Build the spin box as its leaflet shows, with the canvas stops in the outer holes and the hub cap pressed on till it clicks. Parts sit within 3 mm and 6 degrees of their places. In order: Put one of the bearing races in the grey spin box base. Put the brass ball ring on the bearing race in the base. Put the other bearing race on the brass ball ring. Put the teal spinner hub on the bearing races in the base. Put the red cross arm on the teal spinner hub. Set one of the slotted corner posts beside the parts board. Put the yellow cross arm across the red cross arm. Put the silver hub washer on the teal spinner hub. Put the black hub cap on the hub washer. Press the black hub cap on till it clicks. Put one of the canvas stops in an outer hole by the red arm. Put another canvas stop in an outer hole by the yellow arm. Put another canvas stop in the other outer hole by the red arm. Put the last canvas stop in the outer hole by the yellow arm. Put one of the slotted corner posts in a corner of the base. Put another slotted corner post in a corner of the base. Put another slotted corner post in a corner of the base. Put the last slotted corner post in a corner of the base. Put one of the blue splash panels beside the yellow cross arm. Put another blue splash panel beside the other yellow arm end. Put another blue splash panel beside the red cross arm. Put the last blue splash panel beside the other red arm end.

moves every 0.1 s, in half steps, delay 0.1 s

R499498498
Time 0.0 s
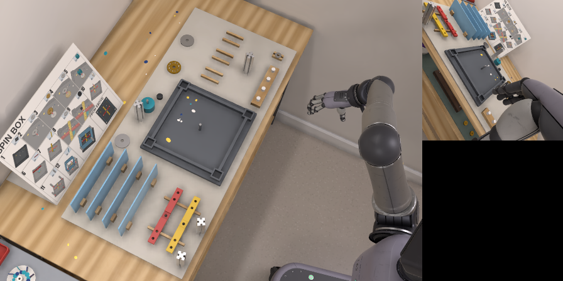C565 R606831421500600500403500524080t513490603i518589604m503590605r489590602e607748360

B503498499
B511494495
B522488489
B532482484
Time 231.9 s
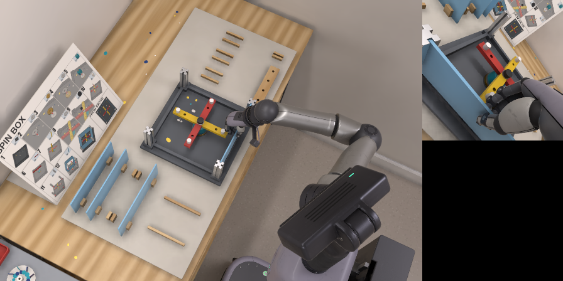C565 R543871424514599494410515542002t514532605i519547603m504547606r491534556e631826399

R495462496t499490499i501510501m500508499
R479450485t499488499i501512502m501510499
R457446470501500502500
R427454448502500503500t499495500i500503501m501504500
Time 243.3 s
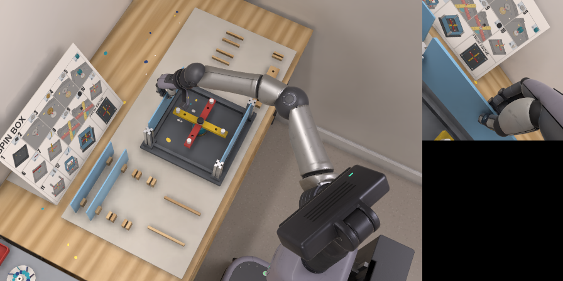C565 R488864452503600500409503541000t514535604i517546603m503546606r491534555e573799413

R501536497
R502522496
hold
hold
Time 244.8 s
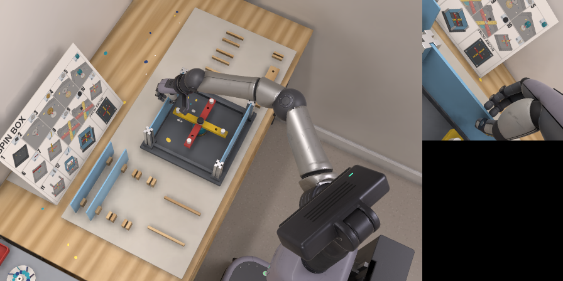C565 R488868452503600501409502541018t513525604i517556604m503556606r491534555e572801413

R501452497i502499501
R501470497t500499500
hold
hold
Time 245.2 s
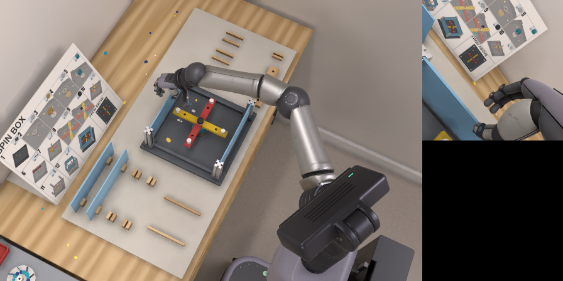C565 R488860452503600501409502541025t513521604i520559605m505559605r491534555e574799413

hold
B501501500
B506507500
B515517500
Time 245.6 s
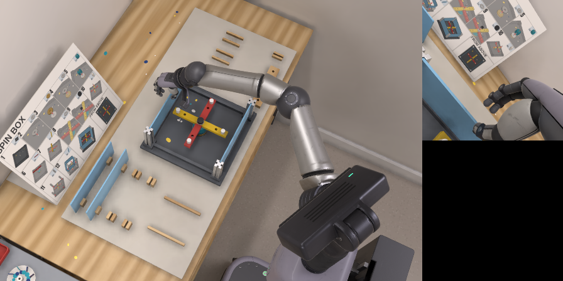C565 R487860452503600501409502541025t513520604i520558605m505559605r491534555e574798413

B522525500
B523526501
B515518501
R505498501500500500500
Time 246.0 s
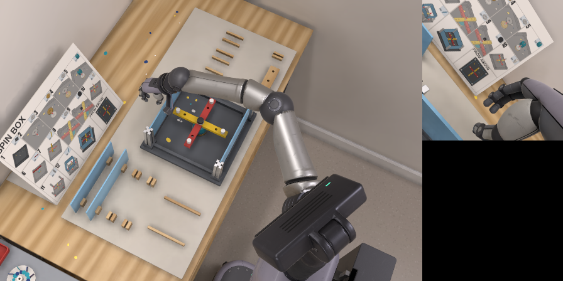C565 R474860446503600501409502541025t513520604i520558605m505559605r491534555e563798408

hold
hold
hold
hold
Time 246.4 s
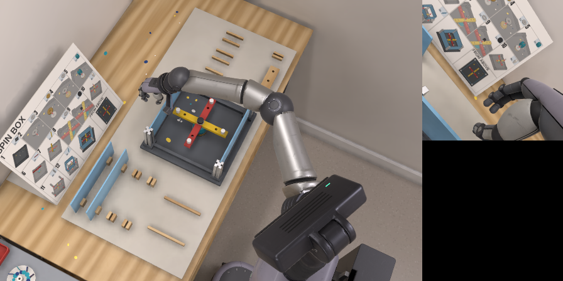C565 R476860447503600501409502541025t513520604i520558605m505559605r491534555e562798407

hold
hold
hold
R490498483t500502500i500498500m500499500
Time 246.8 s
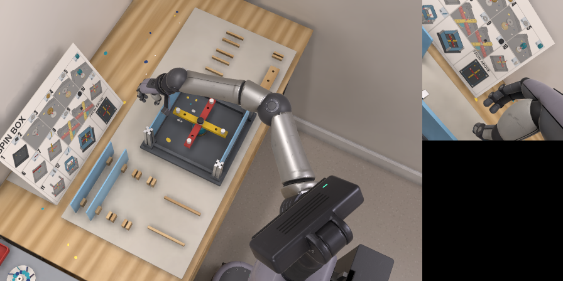C565 R475860446503600501409502541025t513520604i520558605m505559605r491534555e561798407

R474500464t500508498i500496499m500497499r500500499
R454500439t500503500i500498500m500499500r501500500
R438502420501502502500t500499500i500501500r501500500
R428502406t500496501r500500501
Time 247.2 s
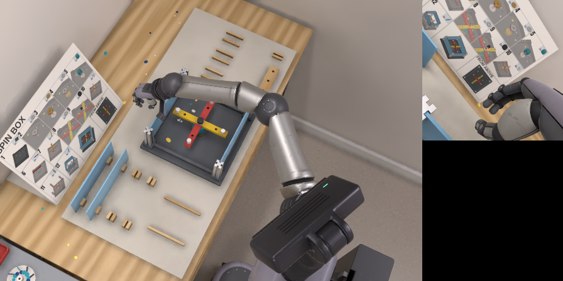C565 R470860440503600501409502541019t513525604i520556605m505557605r492534555e559797406

R422502397499502503500i500501500e442486477
R420502394499502503500e436486471
R419504392e428492466
R418504393499502503500e425496461
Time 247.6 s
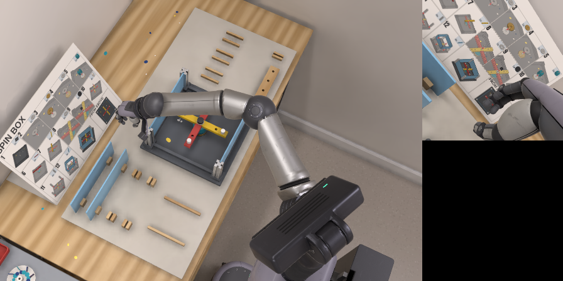C565 R457861424502600501409501542023t513522604i520557605m505557605r492534556e550794403

R418506393
R419508392499504503500
R419512392
R422516397
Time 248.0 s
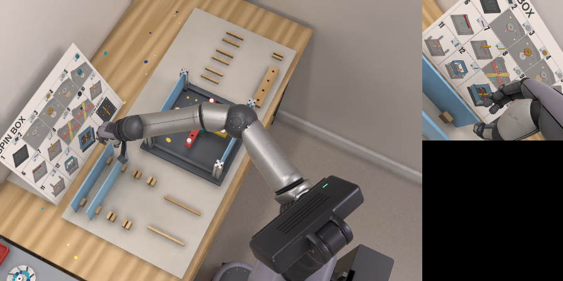C565 R444862407501600500410501543023t513522604i520557605m505557605r492534556e537794395

R428524406
R444528426499502503500
R462530448
R480522470e480524482
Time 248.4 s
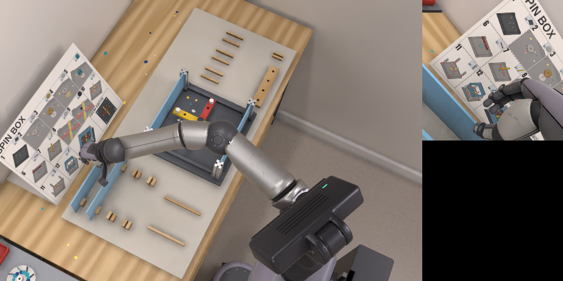C565 R432866393500600500410500544023t513522604i520557605m505557605r492534556e525796385

hold
R499502494500500500500
hold
hold
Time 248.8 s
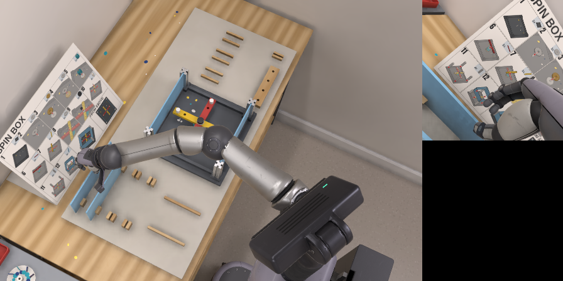C565 R431869391500600500410500545023t513522604i520557605m505557605r492534556e523799383

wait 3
R502498499
hold
hold
R502510499
R503522501
R502534499
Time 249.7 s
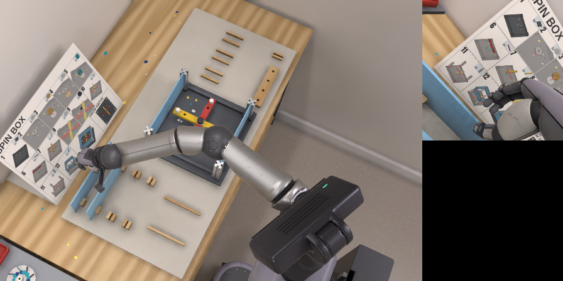C565 R431869391500600500410500544023t513522604i520557605m505557605r492534556e523799383

R502538499
R501542497
R501542497
R501532497
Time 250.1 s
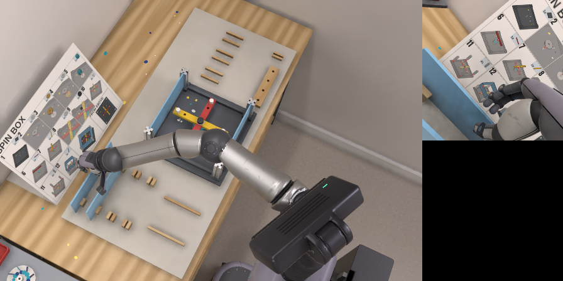C565 R431876391500600500410500545023t513522604i520557605m505557605r492534556e522803382

R501522497
hold
hold
hold
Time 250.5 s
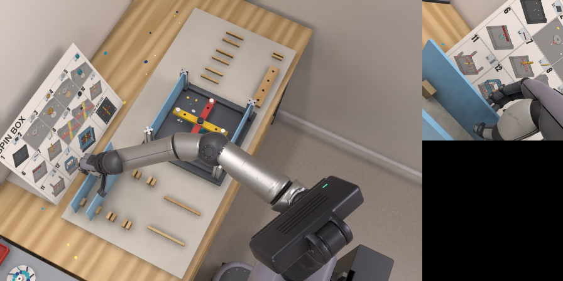C565 R431880391500600500410500544023t513522604i520557605m505557605r492534556e521805381

hold
Rt501513499i498495500m498494501
Rt501514499i498489497
Rt501514499i498489497m499494501
Rt501508499i499489496m500493500
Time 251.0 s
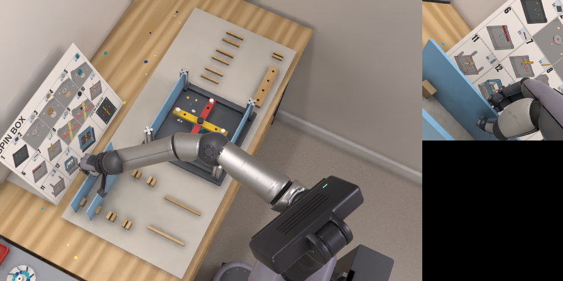C565 R431880391500600500410500544006t514532604i518550604m503553606r492534556e521806381

Rt501505499i499489495m500494499
Rt501508497
Rt501512495
Rt501516493m501497499
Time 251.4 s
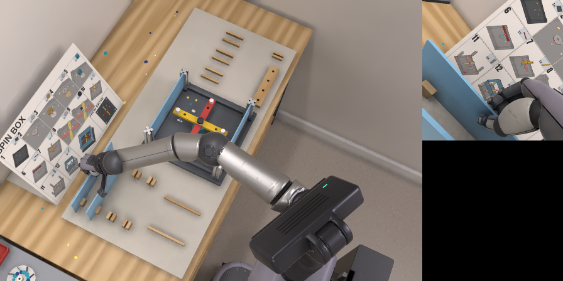C565 R431880391500600500410500544000t514534604i517545602m503547606r492534556e521806381

Rt501518492m501496499
Rt502520490m501494498
Rt502522489m501493497
hold
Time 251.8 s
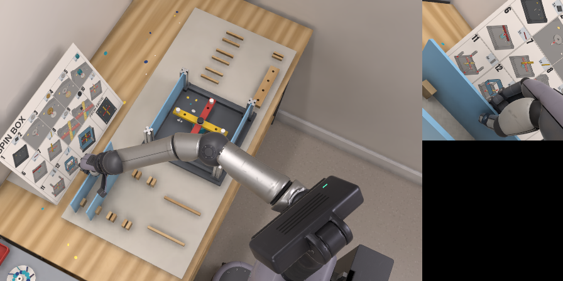C565 R431880391500600500410500544000t514536603i517547603m504547606r492534556e521806381

Rt498503499m499498499
Rt498505499m498496498
R502488499t499507498m499495497
R502474499t500512496m500495496
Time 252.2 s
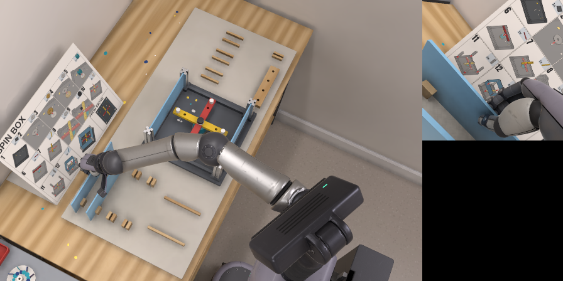C565 R431880391500600500410500544000t512533604i517545602m503546606r492534556e521806381

R502458499t501516493m501495496
R501446497t501519492m501495497
R503434498
R503424498502502499500e515460510
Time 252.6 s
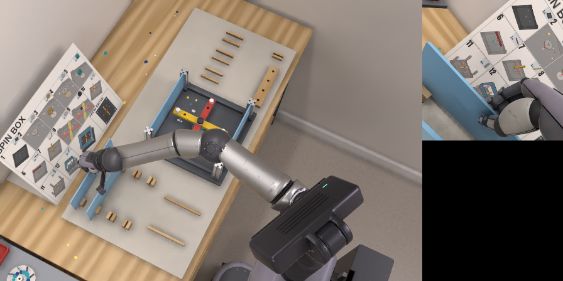C565 R431874391500600500410500545000t513534604i517546602m503546604r492534556e522802382

R512412504502506499500e524452516
R524400513502512499500
R542394528500518500500
R560398541500526500500
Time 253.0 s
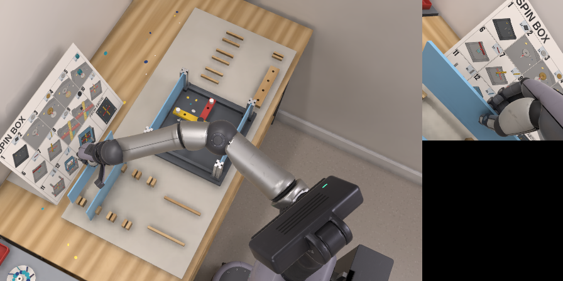C565 R433860393500600501412500548000t513535604i517546602m503547605r492534556e525795384

R577410554500534500500
R590422565501542497500e573442536
R599436572501546497500
R605448575501548497500
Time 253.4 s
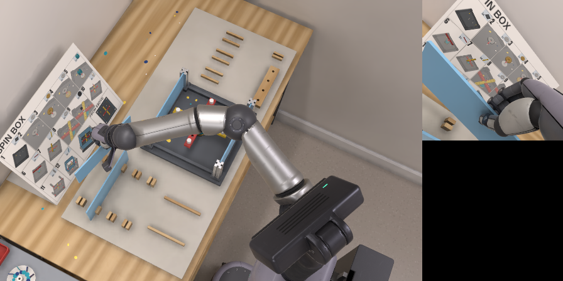C565 R445845402500600500423500564000t513535604i517546602m503547605r492534556e535783390

R606460576501548497500
R606468576501548497500
R606476576501550497500e572484527
R606482576501550497500
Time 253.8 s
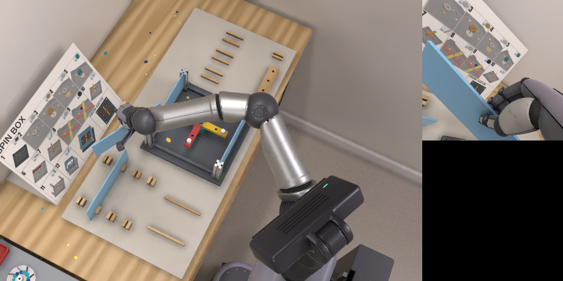C565 R462839415501600500443500582000t513535604i517546602m503547605r492534556e548776395

R607486578501550497500
R607488578502548499500
R606490576502548499500
R606494576501548497500e561508520
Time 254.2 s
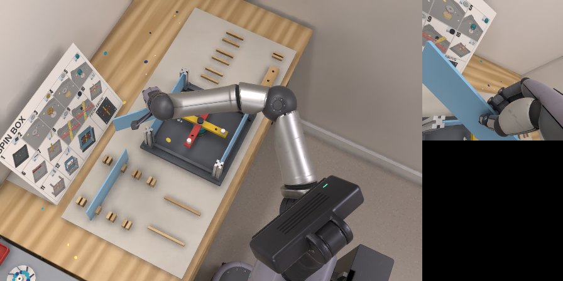C565 R479837428502600500468500595000t513535604i517546602m503547605r492534556e559775399

R605496575501550497500e558514519
R604498577501550497500
R604498577501550497500
R604500577501548497500
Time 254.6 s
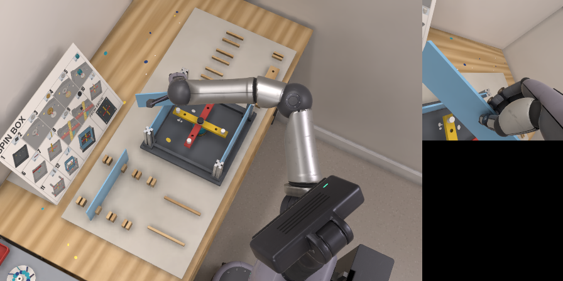C565 R497837441503600500495501600000t513535604i517546602m503547605r492534556e569776402

R606502576502548499500
R606506576502548499500e542524512
R603512576502548499500e535528512
R600522573501546497500e528530511
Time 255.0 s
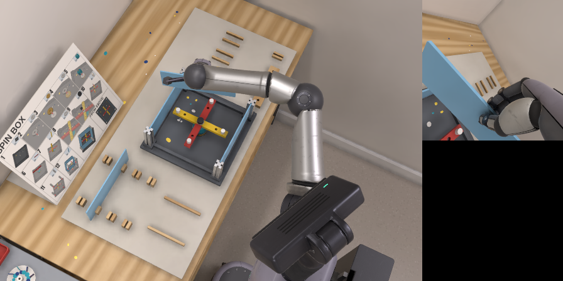C565 R514837454503600499522500597000t513535604i517546602m503547605r492534556e577779404

R586530563501540497500
R564536545501530497500
R539532526502518499500
hold
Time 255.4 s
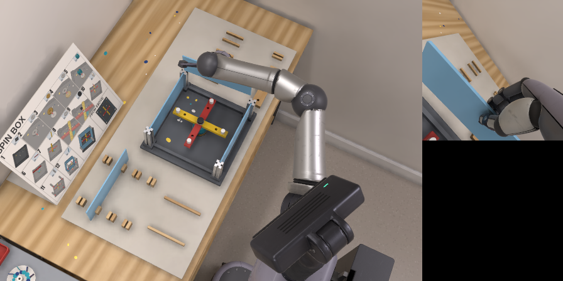C565 R527842464504600498543500590000t513535604i517546602m503547605r492534556e581783405

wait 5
R498498497
hold
hold
hold
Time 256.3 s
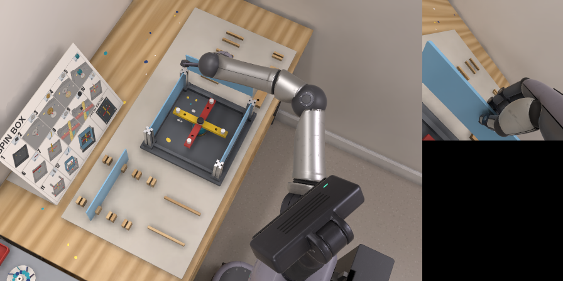C565 R528844465504600499545499589000t513535604i517546602m503547605r492534556e581785406

R503504501493500504500
R504512502489500509500
R504516502489500509500
R503514501
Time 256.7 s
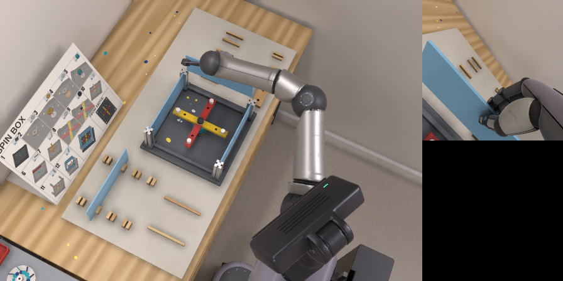C565 R529846465501600495545504589000t513535604i517546602m503547605r492534556e581785406

R502512499
R499510498
R499510498
R497508499
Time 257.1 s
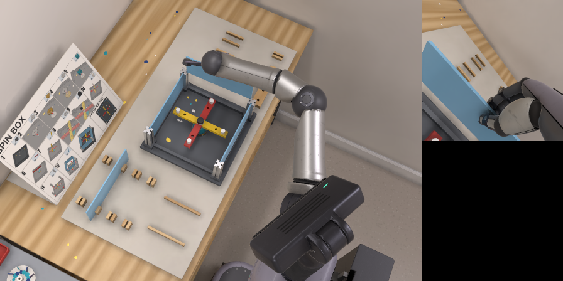C565 R529848466499600493544506589000t513535604i517546602m503547605r492534556e581786406

R496506500
R495504499501500502500
R496502498502500503500
R498502497
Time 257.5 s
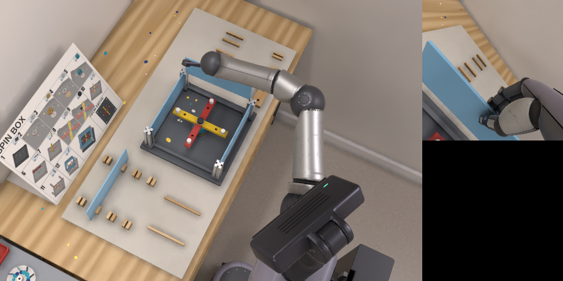C565 R528850466499600493545506589000t513535604i517546602m503547605r492534556e580787406

R502504496502500503500
R505506497503500505500
R507508496
R506508494
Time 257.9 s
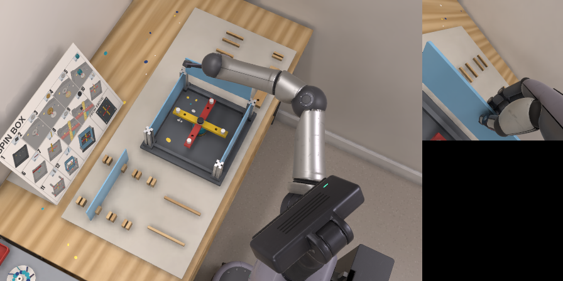C565 R528851466497600495544506589000t513535604i517546602m503547605r492534556e582787407

R504506495501500502500
hold
hold
hold
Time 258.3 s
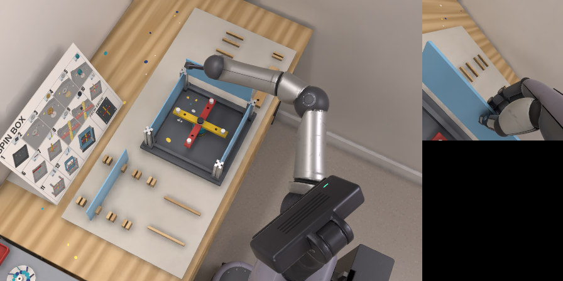C565 R529852466496600495544506589000t513535604i517546602m503547605r492534556e583788407

R501512497
R501528497
R501546497
R501556497
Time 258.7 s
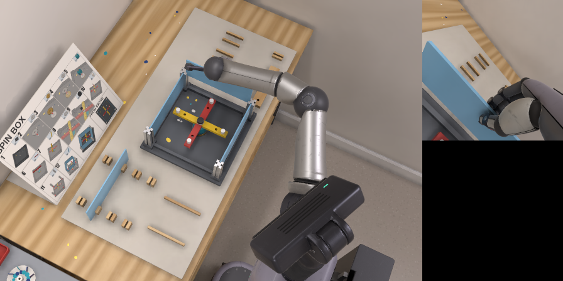C565 R529855466495600495544506589000t513535604i517546602m503547605r492534556e583788407

R501562497e490522506
R501564497501500502500
R501560497
R501552497
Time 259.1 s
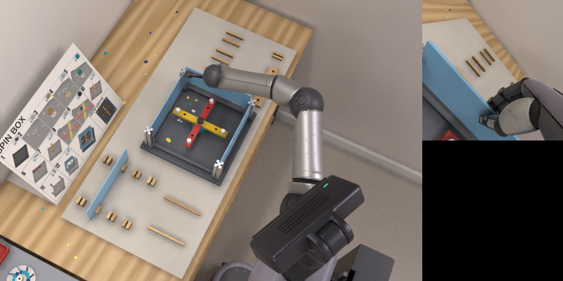C565 R529865466495600495544506589000t513535604i517546602m503547605r492534556e581791408

R500536496
R500522496
hold
Rt499505498m500499501
